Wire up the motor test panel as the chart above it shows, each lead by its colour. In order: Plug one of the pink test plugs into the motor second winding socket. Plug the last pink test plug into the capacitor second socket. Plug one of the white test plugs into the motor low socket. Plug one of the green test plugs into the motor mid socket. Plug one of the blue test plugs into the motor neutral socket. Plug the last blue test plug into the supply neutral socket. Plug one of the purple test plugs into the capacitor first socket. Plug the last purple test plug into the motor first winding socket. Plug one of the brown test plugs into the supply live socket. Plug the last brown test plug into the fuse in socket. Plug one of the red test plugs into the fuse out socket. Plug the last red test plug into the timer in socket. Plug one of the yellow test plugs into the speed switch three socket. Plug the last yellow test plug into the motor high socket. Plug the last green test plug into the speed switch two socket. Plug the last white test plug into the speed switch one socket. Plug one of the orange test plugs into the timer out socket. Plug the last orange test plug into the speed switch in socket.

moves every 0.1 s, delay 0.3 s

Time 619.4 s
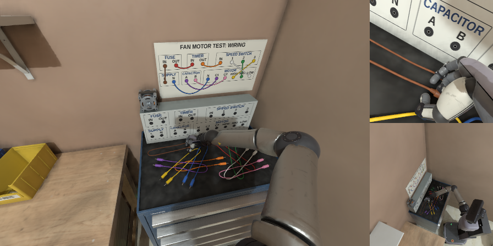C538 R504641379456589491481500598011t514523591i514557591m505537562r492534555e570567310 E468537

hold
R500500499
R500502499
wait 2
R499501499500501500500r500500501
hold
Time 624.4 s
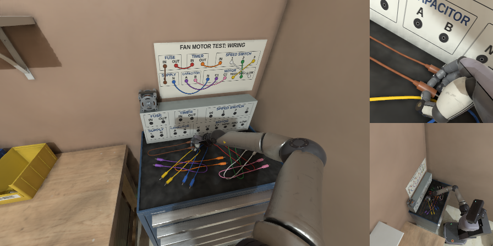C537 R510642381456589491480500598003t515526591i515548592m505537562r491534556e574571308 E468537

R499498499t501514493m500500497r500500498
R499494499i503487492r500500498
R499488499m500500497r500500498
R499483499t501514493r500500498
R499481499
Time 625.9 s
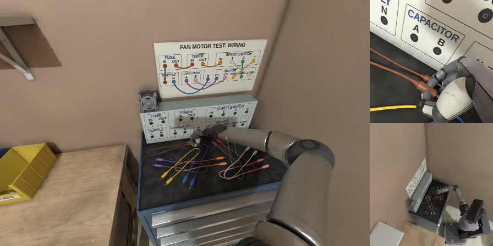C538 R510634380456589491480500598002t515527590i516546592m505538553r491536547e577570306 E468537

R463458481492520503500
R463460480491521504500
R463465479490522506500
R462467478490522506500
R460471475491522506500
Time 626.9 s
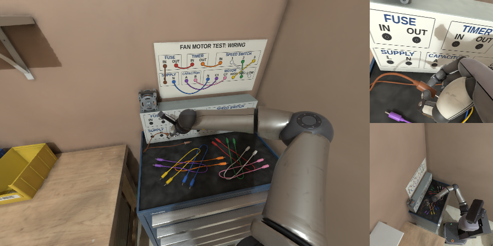C538 R480606365443582501534522591002t515527590i516546592m505538553r491536547e562547308 E468537

R457507456499524498500
R467516457501524496500
R478524458502524494500
R488530460503523493500
R495534461504522491500
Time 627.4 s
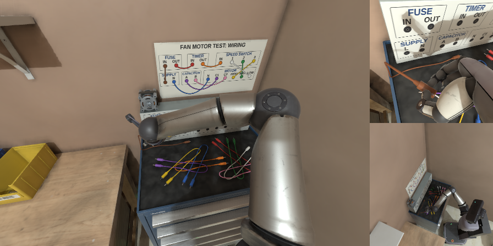C538 R462606349446583516562526574002t515527590i516546592m505538553r491536547e538536309 E468537

R501537463504521490500
R505538465504521489500
R507539467503522490500
R508538469502523491500
R508536472502523492500
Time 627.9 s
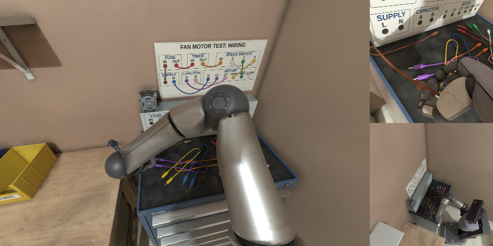C537 R460620334465587535585513551002t515527590i516546592m505538553r491536547e515536307 E468537

R509534474501523493500
R509533477500523494500
R509529481500522496500
R508524485500520498500
R506515490500513499500
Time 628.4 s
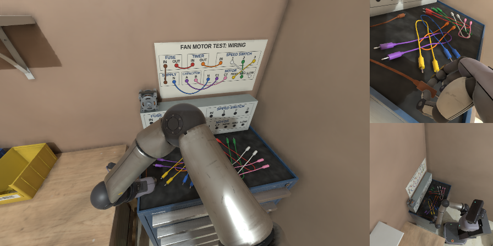C537 R464634324487589544597503523002t515527590i516546592m505538553r491536547e500544306 E468537

R503507494
hold
R500500499500501500500
hold
hold
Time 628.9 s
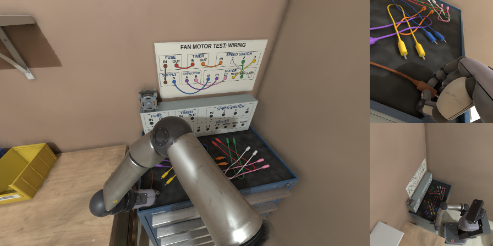C537 R467642319499589546600500502002t515527590i516546592m505538553r491536547e494552307 E468537

hold
hold
R500500499
hold
R501500499
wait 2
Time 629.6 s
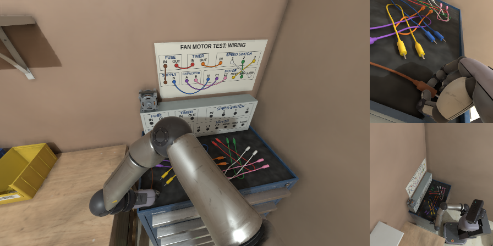C537 R467642319499589546600500502002t515527590i516546592m505538553r491536547e494553307 E468537

hold
R500501499t500507497i501493496
Rt500501500i500499500
R500499499t500498500i500501500
R500495499t500497500i500503500
R500489500t500496500i500504500
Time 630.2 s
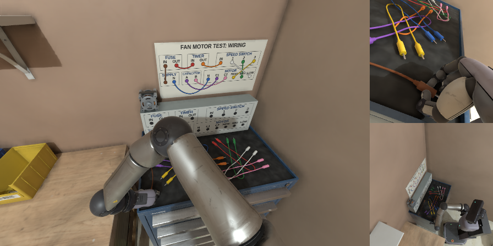C537 R467642319499589546600500502002t515527590i515546592m505538553r491536547e494553307 E468537

R500483500t499494500i499509499m500499502r500499502
R500477499t499497500m500500505r500499504
R500475499t499500500m500500505r500499505
R500480499m500500505r500499505
Rm500500504r500499504
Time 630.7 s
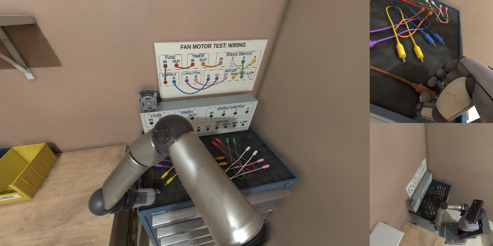C538 R467640319499589546600500502010t515522590i515551592m505537553r491535548e495551307 E468537

Rt500501500m500499504
hold
hold
R509491501501506500500r500500501
R520484504503512500500
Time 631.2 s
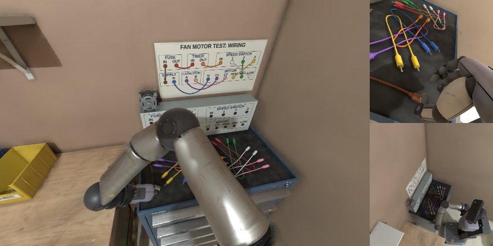C537 R467633319499589546600500502012t515522590i514557591m505536562r491533555e497546306 E468537

R537481508505516499500
R551484510506516498500
R560489512506515498500
R565492513506513498500
R566494514506513498500
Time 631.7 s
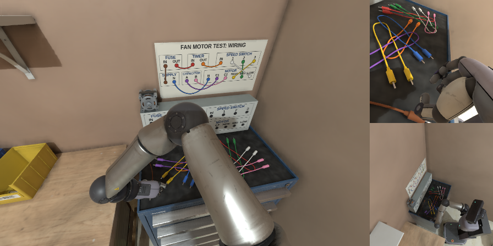C537 R475628321506587549599500489011t515523590i514557591m505536562r491533556e501544307 E468537

R567495515505514497500
R566495515504516497500
R566495516503517498500
R566495516502518498500
R566496517502519499500
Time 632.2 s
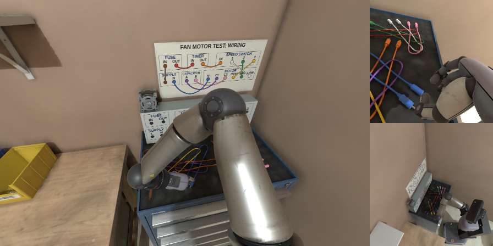C537 R503625327518583553595499469011t515523590i514557591m505536562r491533556e519538310 E468537

R566497517501521499500
R565497517501522500500
R565499516501523500500
R565500514501524500500
R564502513500524500500
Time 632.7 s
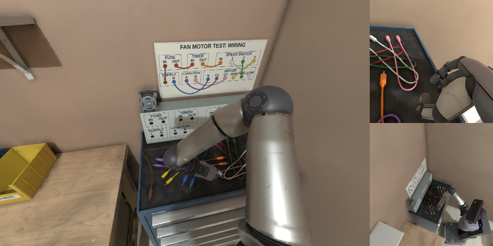C537 R531624334533581548583498445011t515523590i514557591m505536562r491533556e540536309 E468537

R563504512500524500500
R561506512500524501500
R560508511500524501500
R558510511500522501500
R555512510500520500500
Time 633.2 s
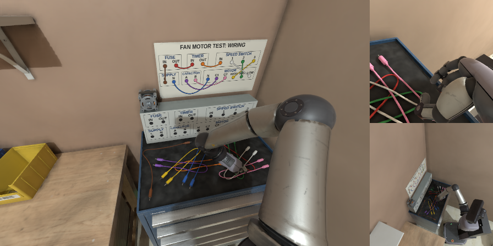C537 R561625340548582532557499418011t515523590i514557591m505536562r491533556e560540305 E468537

R546513509501515500500
R535513507501511500500
R520509504
R509504502
hold
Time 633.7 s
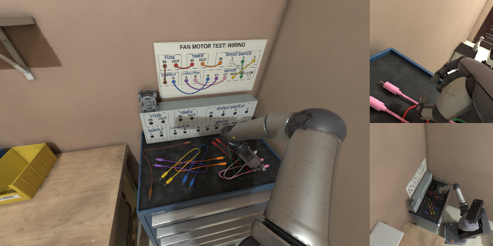C538 R581630344553583519534500406011t515523590i514557591m505536562r491533556e566546305 E468537

hold
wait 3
R498499499
hold
hold
hold
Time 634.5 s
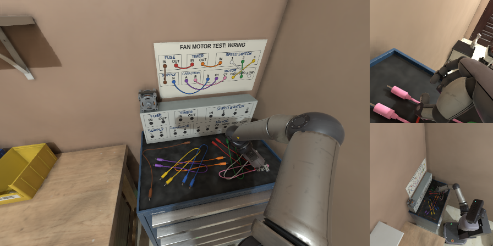C538 R585632345554582518531500405011t515523590i514557591m505536562r491533556e568549306 E468537

hold
R501504502499501502500
R504509505499501504500
R506514507498501505500
R507515507498501506500
R507515505
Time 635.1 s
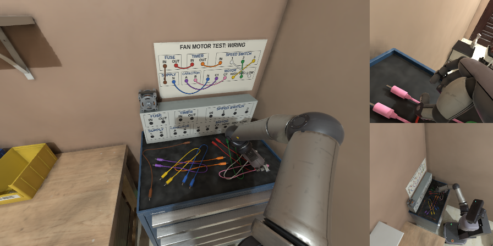C537 R585632345553583517530500405011t515523590i514557591m505536562r491533556e568551306 E468537

R507514503
R506514502
R505512501
R503508501
R501504500
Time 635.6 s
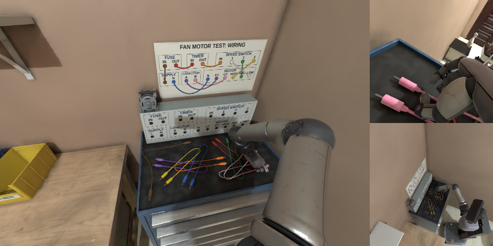C538 R588638347548586514529500404011t515523590i514557591m505536562r491533556e569555308 E468537

hold
hold
hold
hold
R499501499
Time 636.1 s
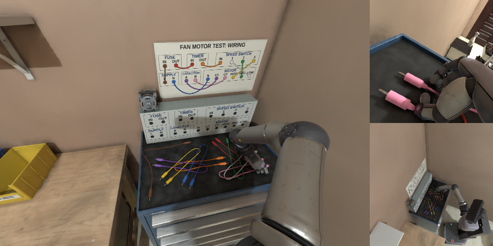C538 R589642348548586515529500404011t515523590i514557591m505536562r491533556e569558309 E468537

R499502499
hold
Rt499500500
hold
hold
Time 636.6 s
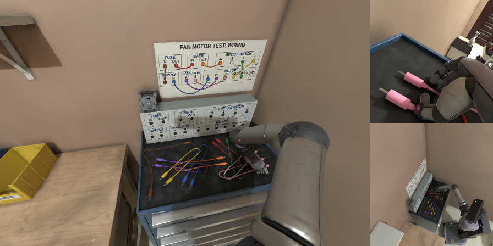C538 R589642348548586515529500404011t515523590i514557591m505536562r491533556e569558309 E468537

hold
R500501499
R499502499
R499503499
hold
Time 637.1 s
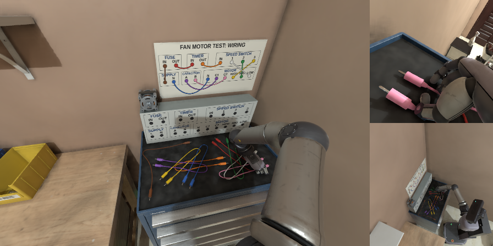C538 R589643348548586515529500404011t514523590i514557591m505536562r491533556e569558309 E468537

Ri500500501
hold
hold
R500502500i499500501r501501500
R502501500t498500501
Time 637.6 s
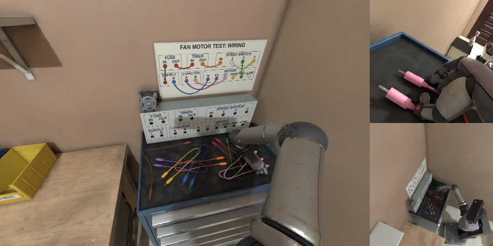C537 R589643348548586515529500404011t515523590i515557591m505536562r491533556e569558309 E468537

R505498500500501498500
R509497499501501497500
R511496499501501495500
R511496499501501495500r499499500
R510495499501501495500
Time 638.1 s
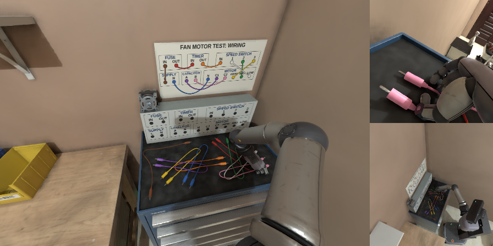C537 R590643348549586515529500404011t514523591i514556592m505536562r492534556e569558309 E468537

R508497500501501496500
R504499501501501498500t501500499
R501502502
R499504502
R499504502t501500500
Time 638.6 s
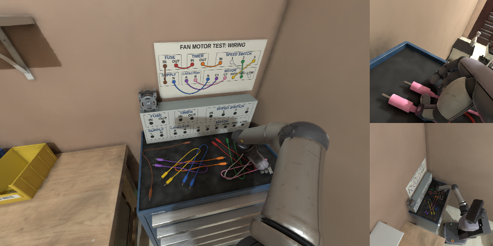C538 R595641348554583515527500404011t513522591i514557592m505536562r491533556e569558309 E468537

hold
R499501500
hold
hold
hold
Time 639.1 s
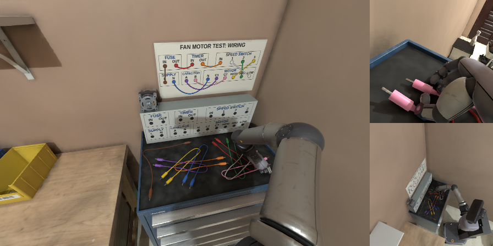C537 R595643349554582515527500404011t514522590i514556592m505536562r491533556e568559310 E468537

R499502500
R499503500
hold
hold
hold
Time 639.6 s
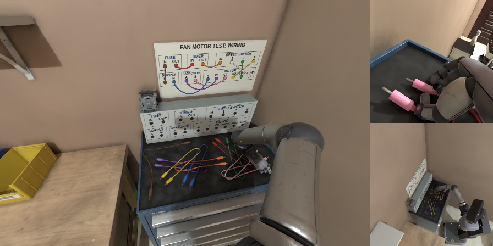C537 R595643349555582515527500404011t515522590i514556591m505536562r491533556e568560310 E468537

Rt500505500i501495500
hold
hold
Ri500496500
Ri500496501
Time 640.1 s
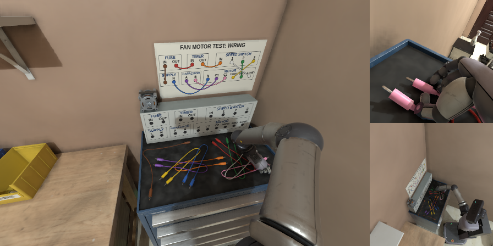C537 R595643350554582516527500404007t515525591i515553591m505536562r491533556e568560311 E468537

Rt499502500i500496501
Rt499498500i500496500
Rt500504498i501496498m500500499r500501499
Rt500510495i502491495m500500498r500500498
Rt501515493i503488492m500500497r500500497
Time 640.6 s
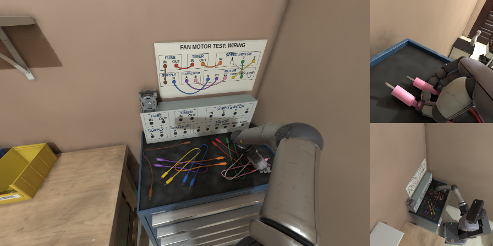C537 R595643350554583515527500404003t515526591i515549592m505536562r491533556e568560311 E468537

R500500500i502488493m500500497
R500497500m500500497
R500492500m500500497r501500498
R500486499r501500498
R500480499t501510496i502491496m500500497r500500498
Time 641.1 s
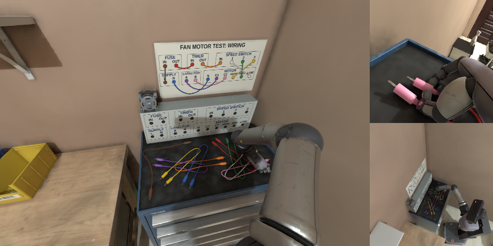C537 R595643349554583515527500404001t515528590i516547591m505536559r491534553e568560310 E468537

R499475498t500506498i501494498r500500498
R499477499m500500498r500500498
R499485499m500501498r500501498
Rr500501498
hold
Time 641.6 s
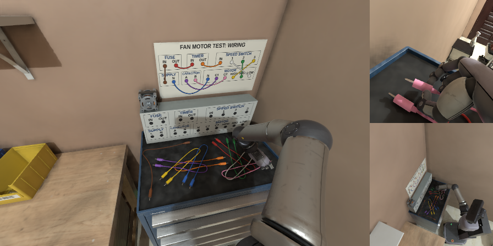C538 R595635349554583515527500404002t514528590i516547592m506536555r492534550e569555308 E468537

hold
Rm500501499r500501499
hold
R498499500 B500500499
R497499501 B500500498
R495499502500499500500 B500500496
R494499503 B500500495
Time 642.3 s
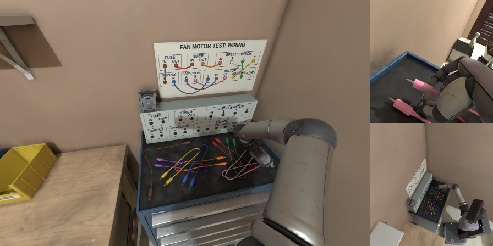C538 R595634349554583515527500404002t514528590i515547592m505538552r492536547e569554307 E468537

R492499504500498500500 B500500493
R490499505500498500500 B501501491
R489499506500497500500 B501501490
R486499507500497500500 B501500489
R485499508500497500500 B500500487
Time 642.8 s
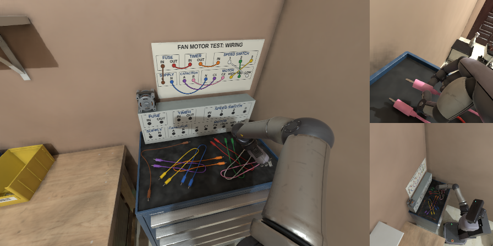C538 R593634351554583516528500404003t514528590i515547592m505538552r492536547e568554308 E468537

R484499509500496500500 B500501486
R482499509500496500500 B501501485
R479498509501495500500 B501500483
R478499511501495500500 B501500482
R478500511500495500500 B501501481
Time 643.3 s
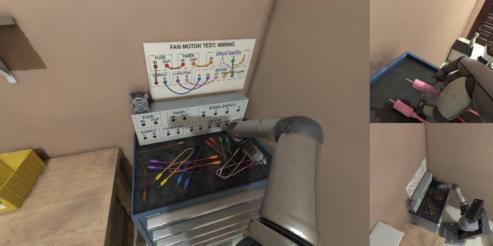C538 R587634354553583518533500405003t514528590i515547592m505538552r492536547e564555310 E468537

R476499511500495500500 B501501480
R474499511500495500500 B501501479
R473499512500494500500 B501501478
R472499512500494500500 B501501477
R470499512500494500500 B501501477
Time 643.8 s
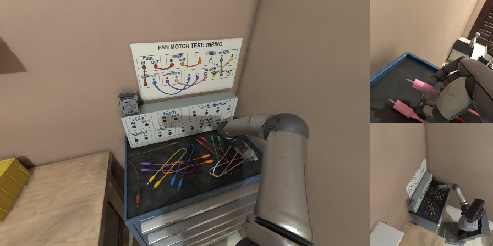C538 R579634359552582522539500408003t514528590i515547592m505538552r492536547e559555313 E468537

R470499511500494500500 B501501476
R469499511501494500500 B501501475
R468499510501493501500 B502500475
R468499510500493501500 B502501475
R467499510500493500500 B501501475
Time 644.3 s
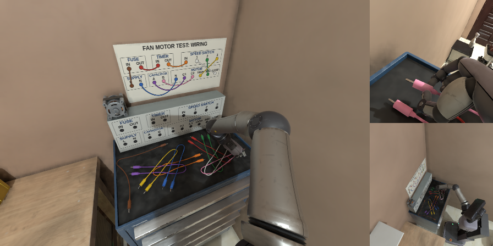C538 R566634365550582526547500412003t514528590i515547592m505538552r492536547e550556317 E468537

R467499509500494500500 B501501475
R466499507500494500500t499506497i501493496r500501500 B501501475
R467500507500494500500 B501501475
R467500507500493500500 B501501475
R467499506501493500500 B502501475
